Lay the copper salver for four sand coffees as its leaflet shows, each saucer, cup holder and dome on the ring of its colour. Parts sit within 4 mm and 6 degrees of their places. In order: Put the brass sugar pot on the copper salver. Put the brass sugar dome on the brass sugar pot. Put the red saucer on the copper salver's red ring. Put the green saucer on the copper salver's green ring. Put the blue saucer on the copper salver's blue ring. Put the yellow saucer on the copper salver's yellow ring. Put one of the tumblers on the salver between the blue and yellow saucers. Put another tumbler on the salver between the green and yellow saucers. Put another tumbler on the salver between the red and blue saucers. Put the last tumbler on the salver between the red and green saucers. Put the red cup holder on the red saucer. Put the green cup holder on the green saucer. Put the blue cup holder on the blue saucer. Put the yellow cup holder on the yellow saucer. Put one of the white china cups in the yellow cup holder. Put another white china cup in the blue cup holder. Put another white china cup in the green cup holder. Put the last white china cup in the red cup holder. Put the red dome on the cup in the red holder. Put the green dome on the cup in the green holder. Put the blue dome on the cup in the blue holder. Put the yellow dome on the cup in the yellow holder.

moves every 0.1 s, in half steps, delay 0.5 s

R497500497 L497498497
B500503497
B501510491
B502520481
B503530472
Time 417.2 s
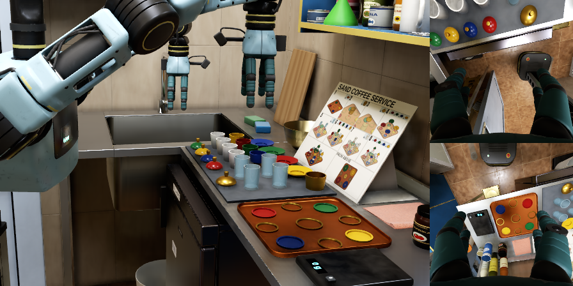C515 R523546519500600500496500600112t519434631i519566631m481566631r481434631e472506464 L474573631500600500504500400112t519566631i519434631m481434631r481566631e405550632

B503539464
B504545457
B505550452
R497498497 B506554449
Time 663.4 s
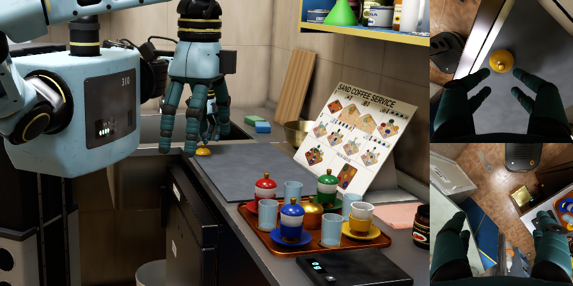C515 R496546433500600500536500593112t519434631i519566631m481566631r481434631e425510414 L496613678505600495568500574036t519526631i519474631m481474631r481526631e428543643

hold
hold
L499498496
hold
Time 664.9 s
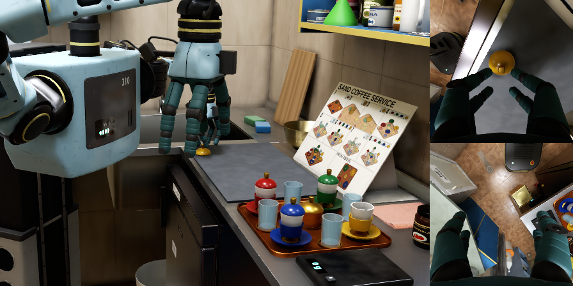C515 R496546433500600500536500593112t519434631i519566631m481566631r481434631e425510415 L496616677505600495568500574027t519522631i519479631m481479631r481521631e428544643

Lt500496500i500505500m500505500r500496500
Lt500496500i500505500m500505500r500496500
Lt500501500i500500499m500505500r500496500
Lt500501500i500500499m500505500r500496500
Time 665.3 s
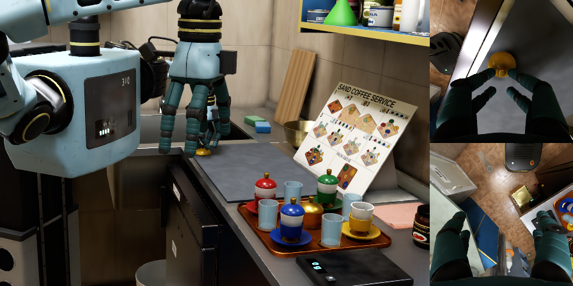C515 R496546433500600500536500593112t519434631i519566631m481566631r481434631e425510415 L496617677505600495568500574016t519517631i519484631m481484631r481516631e428544643

Lm500505500r500496500
Lr500496500
Lr500496500
Lt500498499i500503499m500503498r500498499
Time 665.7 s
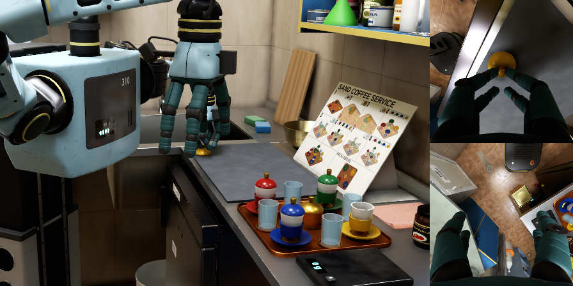C515 R496546433500600500536500593112t519434631i519566631m481566631r481434631e425510415 L496617677505600495568500574009t519514631i519488632m481490631r481512631e428544643

Lt500495498i500508497m500508496r500493496
Lt500492497i500512495m500513493r500489494
Lt500492497i500512495m500513493r500488494
hold
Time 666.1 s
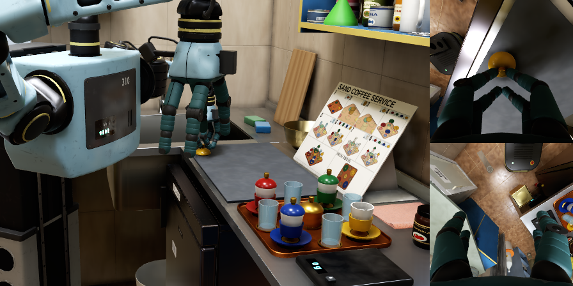C515 R496546433500600500536500593112t519434631i519566631m481566631r481434631e425510415 L496617677505600495568500574011t519515631i519487631m481494632r481508631e428544643

Lm500512494
L499490498
L500474494
L512456477
L528440453
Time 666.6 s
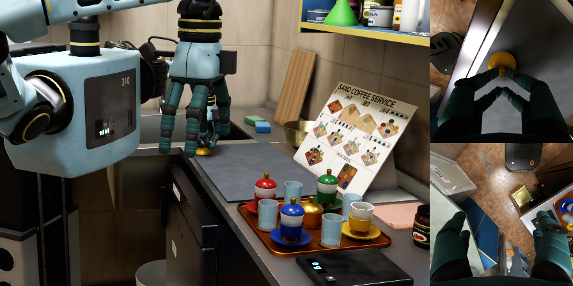C515 R496546433500600500536500593112t519434631i519566631m481566631r481434631e425510415 L496617677505600495568500574008t519513630i519489630m481496630r481507630e428544643

L545438426e506480500
L557446403e515488506
L565460388e527492511
L570472381e540494516
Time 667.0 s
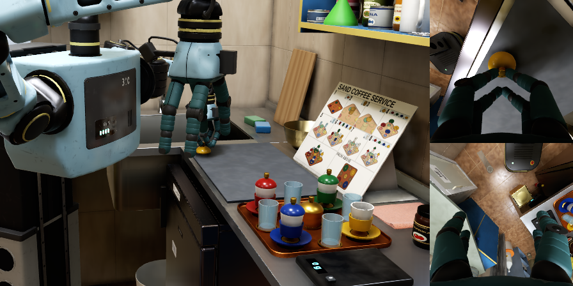C515 R496546433500600500536500593112t519434631i519566631m481566631r481434631e425510415 L497614676505600495568500574008t519513630i519489630m481496630r481507630e428543643

L571478380e551496520
L573482378e563500522
L573482378e572504523
L572484377
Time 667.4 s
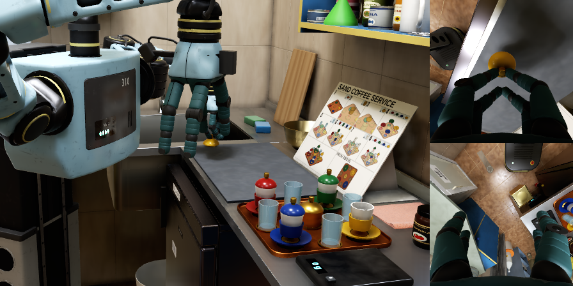C515 R496546433500600500536500593112t519434631i519566631m481566631r481434631e425510415 L506605662505600496568499574008t519513630i519489630m481496630r481507630e430540643

L572484377
L573482378
L573482378
L571482380
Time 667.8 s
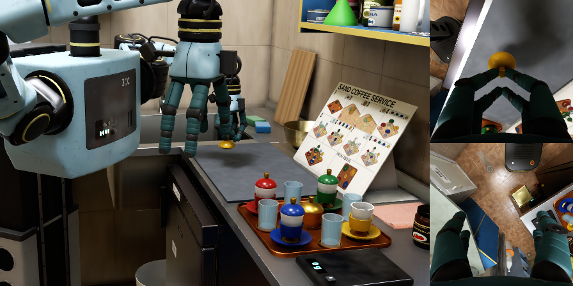C515 R496546433500600500536500593112t519434631i519566631m481566631r481434631e425510415 L519601641505600496568500574008t519513630i519489630m481496630r481507630e440539647

L570482378
L570482378
L570482378
L571482380
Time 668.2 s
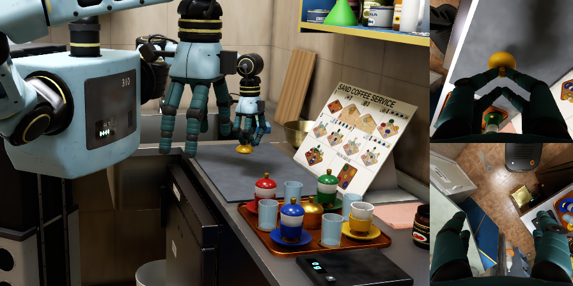C515 R496546433500600500536500593112t519434631i519566631m481566631r481434631e425510415 L532598621504600496568500574008t519513630i519489630m481496630r481507630e457540650

L571484380
L570484378
L570482378e616520418
L571482380e609512406
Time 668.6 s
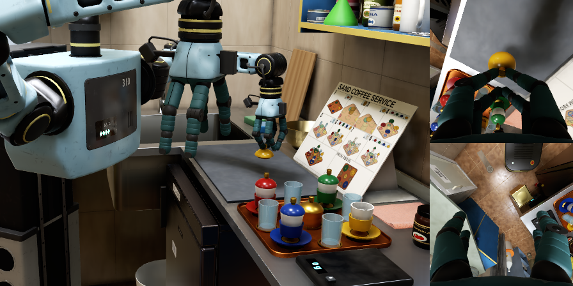C515 R496546433500600500536500593112t519434631i519566631m481566631r481434631e424510415 L544596600504600496568500574008t519513630i519489630m481496630r481507630e480544647

L571482380
L571482380
L570482381
L570484381
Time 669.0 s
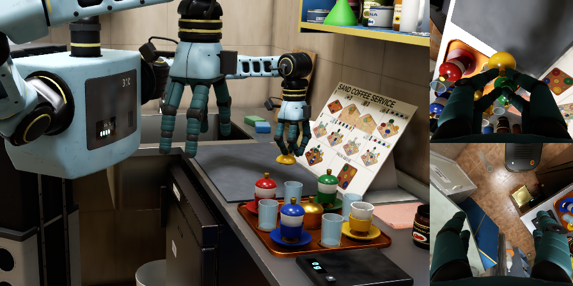C515 R496546433500600500536500593112t519434631i519566631m481566631r481434631e424510415 L557593580504600496568501574008t519513630i519489630m481496630r481507630e501550636

L570488381
L571494380
L571506385
L566524392
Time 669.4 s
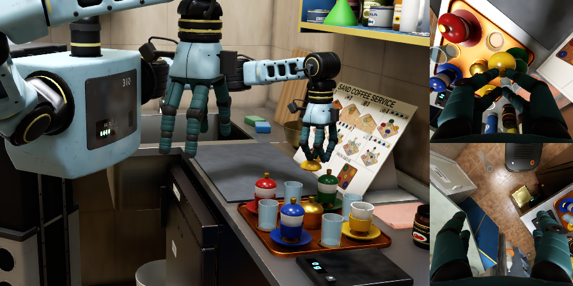C515 R496546433500600500536500593112t519434631i519566631m481566631r481434631e424510415 L570590559504600496568501574008t519513630i519489630m481496630r481507630e518551617

L553538416
L535548445
L518540475
hold
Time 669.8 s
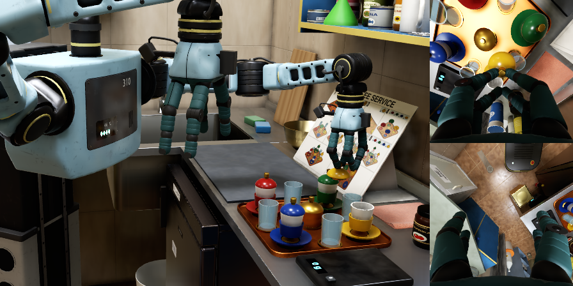C515 R496546433500600500536500593112t519434631i519566631m481566631r481434631e424510414 L583589538503600496568501574008t519513630i519489630m481496630r481507630e527549593

hold
L500502506
hold
hold
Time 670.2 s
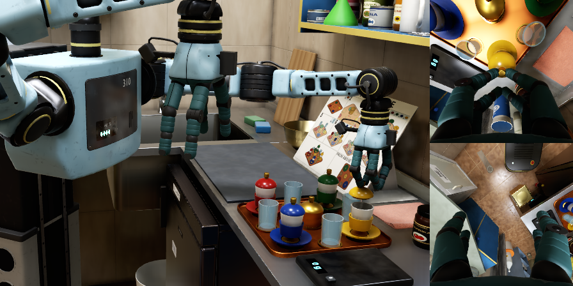C515 R496546432500600500536500593112t519434631i519566631m481566631r481434631e424510414 L590596526504600496568501574008t519513630i519489630m481496630r481507630e528549576

hold
hold
hold
L497498505
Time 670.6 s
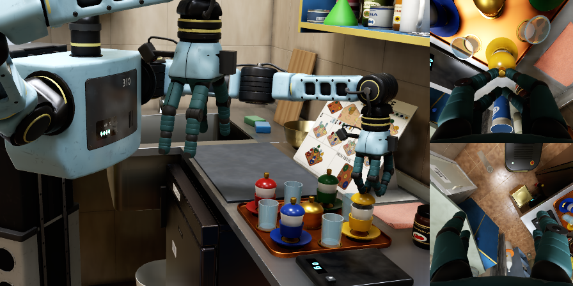C515 R496546433500600500536500593112t519434631i519566631m481566631r481434631e424510414 L590598526505600495568500574008t519513630i519489630m481496630r481507630e528550576

hold
hold
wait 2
L496508501
L494516500
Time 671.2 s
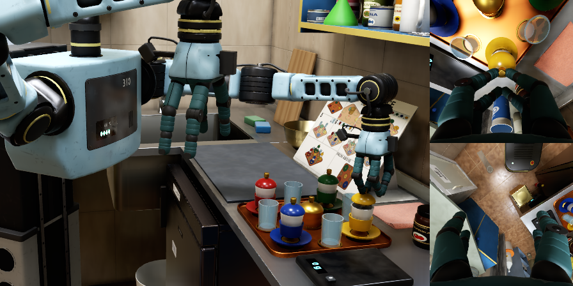C515 R496546433500600500536500593112t519434631i519566631m481566631r481434631e424510414 L591598526505600495568500574008t519513630i519489630m481496630r481507630e528550577

L496520498
L497516500
hold
hold
hold
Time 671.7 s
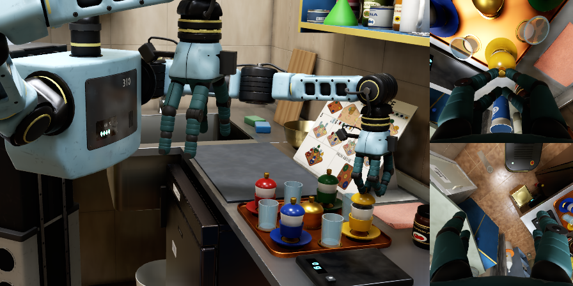C515 R496546433500600500536500593112t519434631i519566631m481566631r481434631e424510414 L590599526505600496568500574008t519513630i519489630m481496630r481507630e528551577

Lt500495498i500509496m500509496r500491496
Lt500498500i500503499m500503499r500497499
Lt500501500i500499500m500499500r500501500
Lt500503500i500497500m500497500r500503500
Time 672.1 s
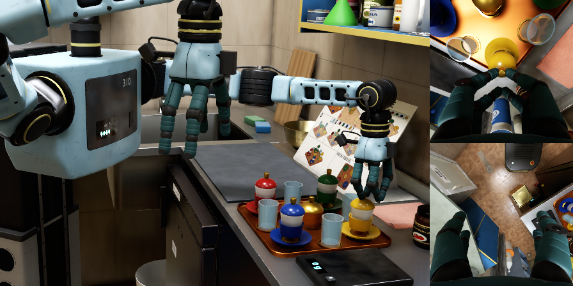C515 R496546433500600500536500593112t519434631i519566631m481566631r481434631e424510414 L590601526505600496568500574007t519513630i519489630m481496630r481507630e527552577

Lt500505500i500495500m500495500r500505500
Lt500510500i500490500m500486500r500511500
Lt500506500i500493500m500487500r500511500
Lt500502500m500490500
L497496503r500504500
L497480503
L497460503
L497430503
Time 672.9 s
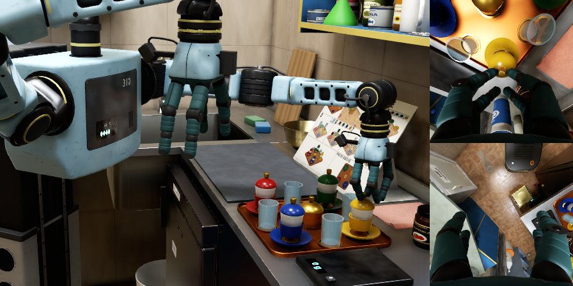C515 R496546433500600500536500593112t519434631i519566631m481566631r481434631e424510414 L590601526505600496568500574023t519521631i519482631m481486631r481515631e527552577

L493410504
L472406510501500502500
L448418523
L423440533503500503500
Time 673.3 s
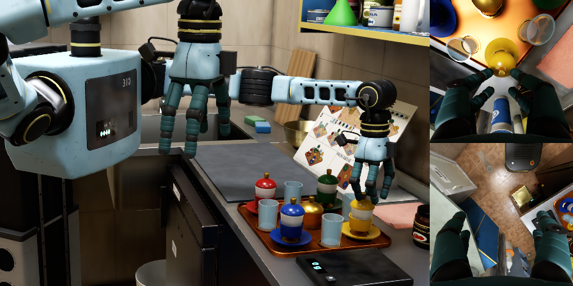C515 R496546433500600500536500593112t519434631i519566631m481566631r481434631e424510414 L590600526505600495568500574026t519521631i519479631m481479631r481521631e528551577

L408462543504500505500
L400476545505500506500
L397482548504500507500e486490585
L395486546504500507500e482484581
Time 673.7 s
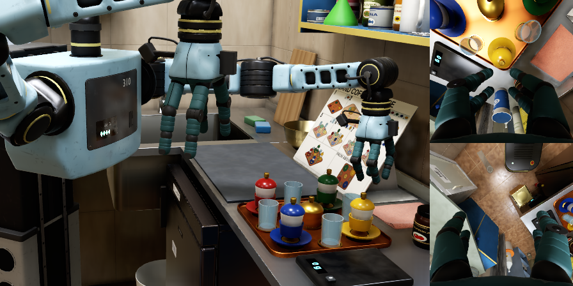C515 R496546432500600500536500593112t519434631i519566631m481566631r481434631e424510414 L588585527505600496568500574026t519521631i519479631m481479631r481521631e528545580

L397486545504500507500e476474577
L410490539504500507500e481482555
L429492531504500507500e485492538
L457496518e491494521
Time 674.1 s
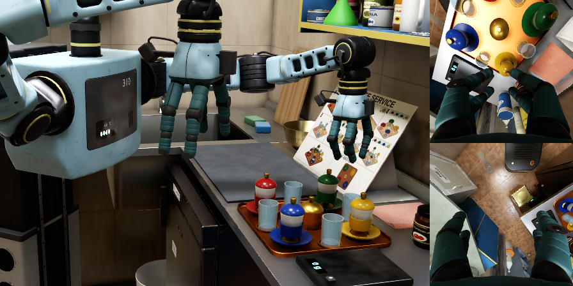C515 R496546433500600500536500593112t519434631i519566631m481566631r481434631e424510414 L573579533504600498567499574026t519521631i519479631m481479631r481521631e526545596

Le496498508
hold
hold
hold
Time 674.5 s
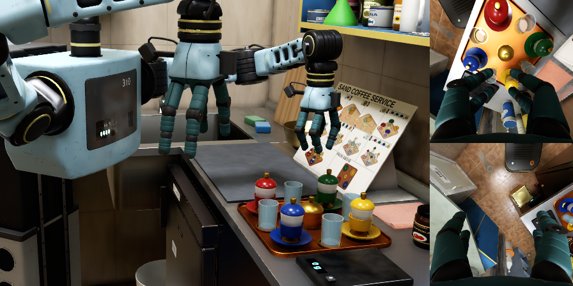C515 R496546433500600500536500593112t519434631i519566631m481566631r481434631e424510415 L557576540503600499567499574026t519521631i519479631m481479631r481521631e522542608

hold
hold
hold
L497498500
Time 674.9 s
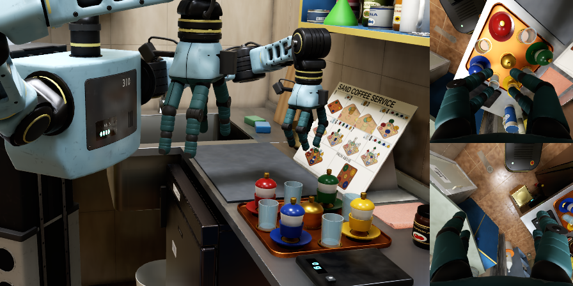C515 R496546433500600500536500593112t519434631i519566631m481566631r481434631e424510414 L554576542501600500567500574026t519521631i519479631m481479631r481521631e522541609

hold
hold
hold
hold
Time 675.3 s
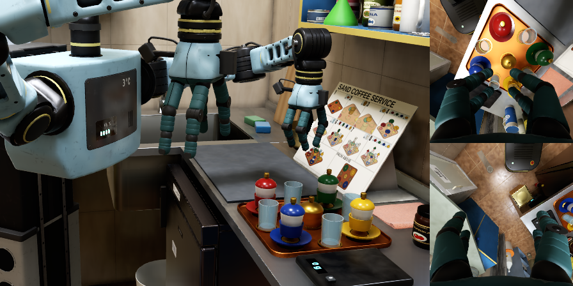C515 R496546433500600500536500593112t519434631i519566631m481566631r481434631e424510414 L553576542500600500567500574026t519521631i519479631m481479631r481521631e522541609

L498500501
hold
hold
hold
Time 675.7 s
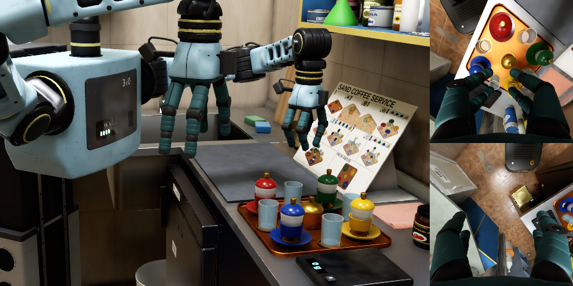C515 R496546433500600500536500593112t519434631i519566631m481566631r481434631e424510414 L553576542500600500567500574026t519521631i519479631m481479631r481521631e522541608

done
